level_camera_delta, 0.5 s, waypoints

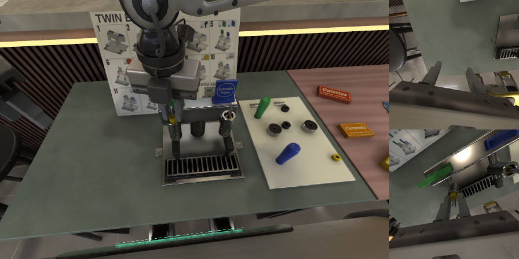R -48 262 223, 0 100 0, 99 0 -16, 18. L -302 217 179, 0 100 0, 97 0 -24, 59. Base. Head -6 55. Camera 427, 0 82 57, 100 0 0

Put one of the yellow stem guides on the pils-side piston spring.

R500504500500501500515 L500499500 B500500500 E499500
